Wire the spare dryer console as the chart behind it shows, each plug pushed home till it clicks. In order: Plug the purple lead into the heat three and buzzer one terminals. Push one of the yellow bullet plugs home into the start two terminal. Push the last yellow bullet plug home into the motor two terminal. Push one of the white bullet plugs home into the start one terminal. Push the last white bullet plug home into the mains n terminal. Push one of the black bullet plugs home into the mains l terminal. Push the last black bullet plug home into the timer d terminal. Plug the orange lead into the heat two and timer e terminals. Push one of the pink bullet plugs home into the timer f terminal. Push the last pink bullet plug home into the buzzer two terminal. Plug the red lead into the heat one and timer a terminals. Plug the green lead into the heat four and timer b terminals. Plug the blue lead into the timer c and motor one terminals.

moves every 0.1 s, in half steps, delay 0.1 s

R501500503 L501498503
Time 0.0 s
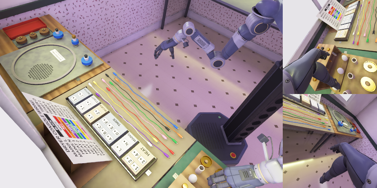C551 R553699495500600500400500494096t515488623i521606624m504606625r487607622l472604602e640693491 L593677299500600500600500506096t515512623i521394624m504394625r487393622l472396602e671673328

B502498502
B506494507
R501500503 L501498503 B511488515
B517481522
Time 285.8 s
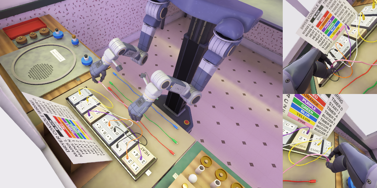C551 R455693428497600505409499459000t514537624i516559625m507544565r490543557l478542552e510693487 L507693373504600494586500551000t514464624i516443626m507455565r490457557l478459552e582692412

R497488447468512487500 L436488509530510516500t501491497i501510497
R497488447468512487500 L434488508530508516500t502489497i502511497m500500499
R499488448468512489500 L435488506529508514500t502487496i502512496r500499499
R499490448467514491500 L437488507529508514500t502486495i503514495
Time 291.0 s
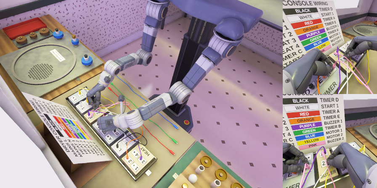C551 R454711395513582444401504483000t513543625i517551625m506543568r490540560l479540555e518695489 L468711378479581554594501534000t513457625i517444626m506457574r490460566l479461559e564679405

Rm500500497l500501498 Lt502495498i500507498m500500499r500500499
Rr500501498l500501498 Lt502494497i501509497m500500497r500500497l500499498
Rm500501498r500501498
Rl500501499 Lm500500497r500500497l500500497
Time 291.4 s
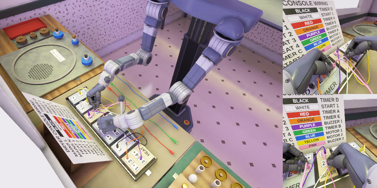C551 R454711395513582444402504483000t513543625i517551625m506543564r490541558l479541552e518695489 L468711378479581554594501534000t513456624i516446626m506457573r490460565l479461559e564679405

Rr499501499l500501499 Lm500500497r500499498l500500498
Rm500501499r499502499 Lr500499498
Lm500500498
Ll501499499
Lr500500499
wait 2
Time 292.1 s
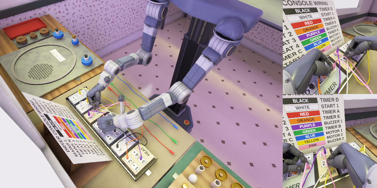C551 R454711395513582444402504483000t513543625i517551625m506545563r490543556l478542551e518695489 L468711378479581554594501534000t513456624i516446625m506456569r490459561l479460555e564679405

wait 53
L500500504
L501500503t503497499i501504499m500500501r500500501l500500501
Lt502505500i500498499m500500502r500500502l500501502
Lt502512500i499492500m500500505r500501505l501502503
L501498503t501512500i498491500l500502503
L501496503t501511501m500500502r500500502l500500502
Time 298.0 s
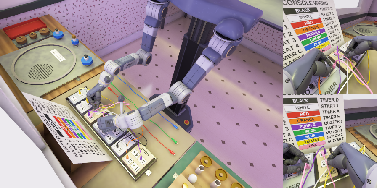C551 R454711395513582444402504483000t513542625i517551625m506545563r490543556l478542551e518695489 L468711378479581554594501534000t514460624i516444625m506457571r490459563l479461557e564679405

L500490504t500505500i499497500m500500501r500500501l500500501
L501486509i500499500
L499484513l500500501
L499482513
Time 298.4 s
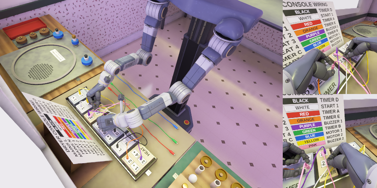C551 R454711395513582444402505483000t513542625i517551625m506545563r490543556l478542551e518695489 L467710379479581554594501534008t515470624i515437625m506456574r490460566l479461559e564679405

L501484509
L500488506
hold
hold
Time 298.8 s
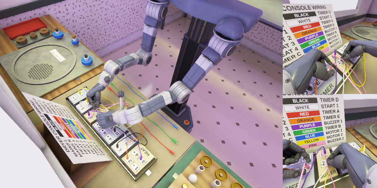C551 R454711395513582444402504483000t513542625i517551625m506545563r490543556l478542551e518695489 L467707381479581554594501534008t515470624i515437625m506456574r490460566l478461560e564680406

hold
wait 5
Lt500496500i500504500
L502500501
Li500504500
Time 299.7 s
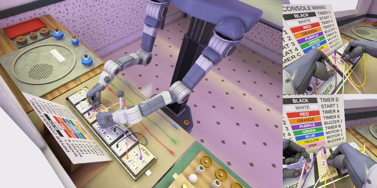C551 R454711395513582444402504483000t513542625i517551625m506545563r490543556l478542551e518695489 L467706381479581554594501534008t515470624i515438625m506456574r490460566l478461560e564680406

Lt500497500i501505500
Lt500497500
L502500501i501505500
Lt500497500i500505500
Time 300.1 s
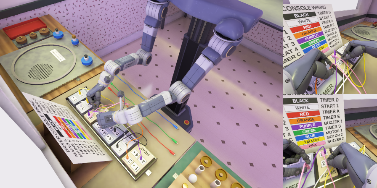C551 R454711395513582444402505483000t513542625i517551625m506545563r490543556l478542551e518695489 L467707381479581554594501534000t515465624i516443626m506456574r490460566l478461560e564680406

Lt500497500
Lt500499500i500502499
Lt500495498i501506497m500500498r500500498l500500498
Li501506497m500500497r500500497l501500497
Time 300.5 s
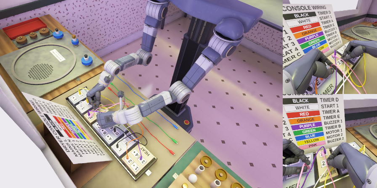C551 R454711395513582444402504483000t513542625i517551625m506545563r490543556l478542551e518695489 L467707380479581554594501534000t515464624i516446626m506456574r490460566l478461560e564680406

Lt500493498i501507498m500500497
Li501507498m500500497r500500497l501499497
Lm500500497r500500497
Lt501494498m500500497l500500498
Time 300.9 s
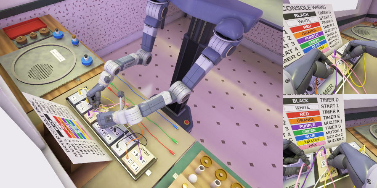C551 R454711395513582444402505483000t513542625i517551625m506545563r490543556l478542551e518695489 L467707381479581554594501534000t515463624i516447625m506456571r490460563l479461557e564680406

L502500501m500500497r500500497l500500498
L501502498m500500497l500500498
L501504498
L503510499t501493498i502508497m500499497r500499498l500499499
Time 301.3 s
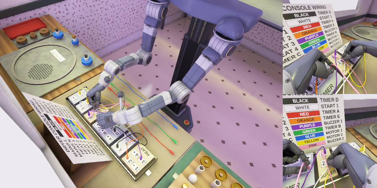C551 R454711395513582444402504483000t513542625i517551625m506545563r490543556l478542551e518695489 L467707380479581554594501534000t515463624i516447625m506456567r491460559l479460554e564679405

L504516501t501492498i502509497l500499499
L503520503t500490497i501510496m500499498l500499498
L505524504t500489497i501511496m500500498r499499499
L505524504r499499499l500499499
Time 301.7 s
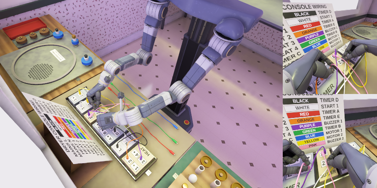C551 R454711395513582444402504483000t513542625i517551625m506545563r490543556l478542551e518695489 L467708380479581554594502534000t516463624i517449625m506455564r491459558l478459552e564679405

L507524505m500500499l500499499
L507524505r500499499
hold
hold
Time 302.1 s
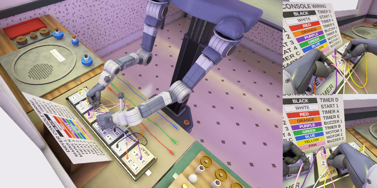C551 R454711396513582444401504483000t513542625i517551625m506545563r490543556l478542551e517695489 L466709381478581554594502534000t519460623i517451624m506455563r490458557l478458551e564680406

Lr500499499
hold
hold
hold
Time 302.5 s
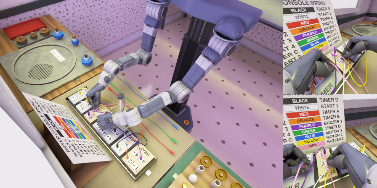C551 R454711396513582444402505483000t513542625i517551625m506545563r490543556l478542551e517695489 L467711381479581554594501534000t519459623i517450625m506455563r490457556l478458551e564680406

hold
hold
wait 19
R503492503 L505500498
R501486509 L504498501500500500500t499497499i501504499
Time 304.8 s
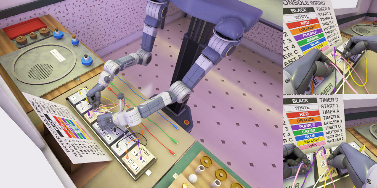C551 R454711396513582444402505483000t513542625i517551625m506545563r490543556l478542551e518695489 L467711381479581554594501534000t519459623i517450625m506455563r490457556l478458551e564680406

R498476516 L504496501t499503500i499496500m500501503r500501502l500501502
R497466523 L501496503t498512501i498487500m500501506r500501504l500501503
R495464528 Lt497510501i498487500r500503505l501502506
R491466533500498500500t503521493 Lt498508501i499488500r500501506l500501504
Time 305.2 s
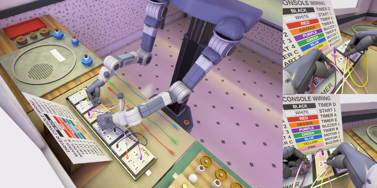C551 R453705399513582444402504483000t513542625i517551625m506545563r490543556l478542551e517696489 L467711381479581554594501534001t517465624i516443625m507456567r490458559l478459553e564680406

R490468537502492501500t503513496i502489496m500499503r500499502l500499501 Li499495500m500500502
R490470537503486503500t503498498i500503499m500498507r500499504l501499503 L502496501m500500502r500500504l500500502
R487472538503482503500t502488499i498513500m500499506r500498508l501497506 L503492499t499501500m500500502
R486474540503478503500t501486499i499513500m500499508r500499505l501498507 L505486493m500500502r500500502
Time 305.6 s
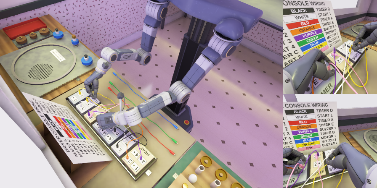C551 R450699407516583446403503476000t514541625i517553626m506544567r490542558l478541553e516696490 L467711381479581554594501534010t516470625i515435625m507456570r490460564l478460557e564680406

R486474540503478503500m500500503 L508478486m500500502l501500502
R487474538503478503500m500500502r500500502 L510468480m500500502r500500501
R488478536503478503500i499502500m500500502r500500502l500500502 L512462481m500500502
R489480532503478503500m500500502r500500502 L511460483m499500502l500501501
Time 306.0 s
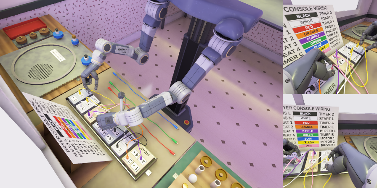C551 R447693416523584452408502460010t515529624i516565626m506544572r490541563l479539559e512695491 L468705378479581554594501534010t515471625i515435625m507457572r490460566l479460559e564679405

R491482527503478503500m500500502r500500502 L510458485498502499500
R492486520503480503500r500499501 L509456488494504498500
R494490515503484503500r500499501 L509454499487508495500m500500501
R498494510501490503500t500501500 L509456510479512494500
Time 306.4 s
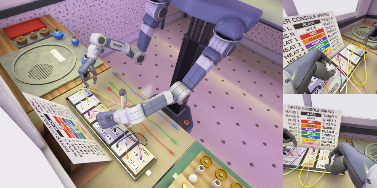C551 R445690422528586457416500446011t515528624i515566626m506543574r490541565l478539560e507693490 L470696375482583552595501532010t515471625i515435625m506457573r490460566l479461560e563676402

L509466527473516493500
R504498501500498500500 L509476542471518493500
L508488549471518493500
L508496549470518494500
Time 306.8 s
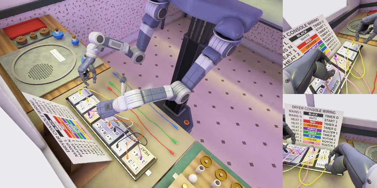C551 R445690422528587459418500443010t515529624i515566626m506543574r490540566l478539560e506692490 L472690381492593535598501520010t515471625i515435625m506457574r490460566l479461560e562676402

L508498551470520494500
L510496549469518496500
L510498549468518498500
L510500551468518498500
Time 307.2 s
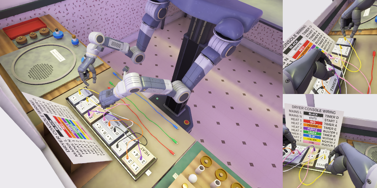C551 R445690422528587459418500443010t515529624i515566626m506543574r490540566l478539560e506692490 L474690391498599512600501506010t515471625i515435625m506457574r490460566l479461560e563678405

L510502551470518499500
L508506549470518501500
L508516544470518501500
L509524542469518503500
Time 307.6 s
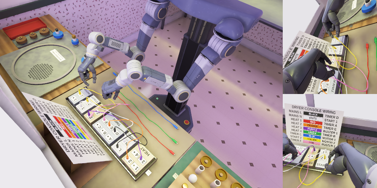C551 R445690422528587459418500443010t515529624i515566626m506543574r490540566l478539560e506692490 L475691401498599488600501491010t515471625i515435625m506457574r490460566l479461560e565682409

L508530533470518505500
R502498501 L506532524472518506500
L504528517474516505500
L504522512479512504500
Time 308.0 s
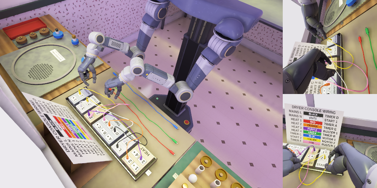C551 R445690423528587459418500443010t515529624i515566626m506543574r490540566l478539560e506692490 L476698407492594466597500478010t515471625i515435625m506457574r490460566l479461560e571687413

L503514508488508504500
L503508503
L502504501500500500500
hold
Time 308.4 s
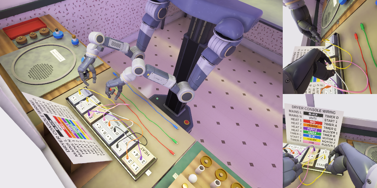C551 R445690423528587459418500443010t515529624i515566626m506543574r490540566l478539560e506692490 L476701408489591459596500473010t515471625i515435625m506457574r490460566l479461560e574689414

L502498501
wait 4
L504498500
R503500499
hold
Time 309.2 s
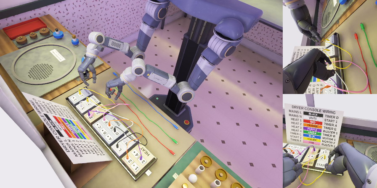C551 R445690422528587459418500443010t515529624i515566626m506543574r490540566l478539560e506692490 L476700408489591459596500473010t515471625i515435625m506457574r490460566l479461560e574689414

hold
hold
L500504504498506499500t500498499
L496512511497512501500t501493498i501504499m500500499r500500499l500500499
L492526520497520503500t500499500i500499500m500499500r499500500
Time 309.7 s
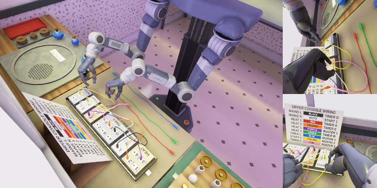C551 R445690422528587459418500443010t515529624i515566626m506543574r490540566l478539560e506692490 L476701408488590459595499470009t515470624i515435625m506457574r490460566l479461560e574689414

L490536526497526503500t500496499i500504499m500500499r500500499
L487544521497528501500t500494499i501506499m500500497r500500497l501499498
L487546512497526503500t500491498i501509498l501499497
L488540502497520503500i501507498m500500497r500500497
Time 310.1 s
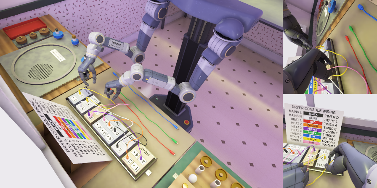C551 R445690422528587459418500443010t515529624i515566626m506543574r490540566l478539560e506692490 L472710413479589460588500452001t515464623i516440624m506457572r490460564l479461558e576691415

L491532494497514501500t500505501i499496501m500500503r500500503l500500502
L497520492t500508502i499494502m500500502r500500502l500501503
L500512494m500500502
Lm500500502r500500501
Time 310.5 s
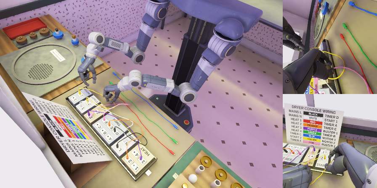C551 R445690422528587459418500443010t515529624i515566626m506543574r490540566l478539560e506692490 L470716412474588461584500445003t515466624i516439625m506457573r490460565l479461559e578691414

hold
hold
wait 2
L497510497
L494522493
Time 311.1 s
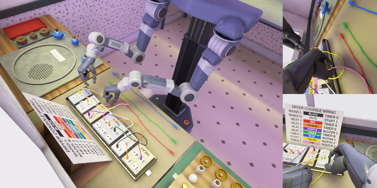C551 R445690422528587459418500443010t515529624i515566626m506543574r490540566l478539560e506692490 L470717412474588461584500445006t515468624i516438625m506457574r490460566l479461559e578691414

L495524491
L496520490
L497516492
L498512495t500497500i500502500
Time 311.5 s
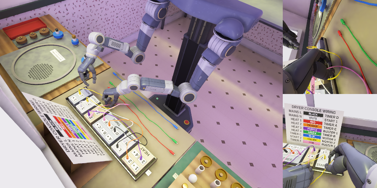C551 R445690422528587459418500443010t515529624i515566626m506543574r490540566l478539560e506692490 L469722410475588461584500445006t515468624i516438625m506457574r490460566l479461559e577691414

Lt499496500i500503500
L501500498
Lt499496500i500503500
Lt500496500i500503500
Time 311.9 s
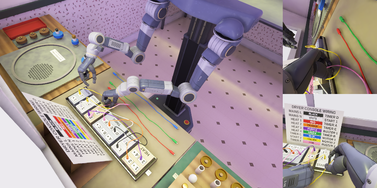C551 R445690422528587459418500443010t515529624i515566626m506543574r490540566l478539560e506692490 L468724409474588461584500445001t515465624i516440625m506457574r490460566l479461559e577691414

Li500503500
Lt500496500i500504500
Lt500496500
L504498501i500504500
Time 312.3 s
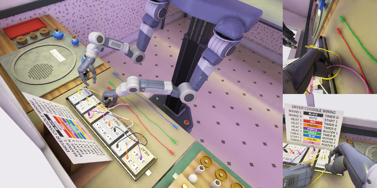C551 R445690422528587459418500443010t515529624i515566626m506543574r490540566l478539560e506692490 L468724409474588461584500445000t515461624i516444625m506457575r490460566l479461559e577691414

L505492504t500496500i500504500
L506486507t500495500i500504500
L508484507i501505499
L507480509t500495499i501506498
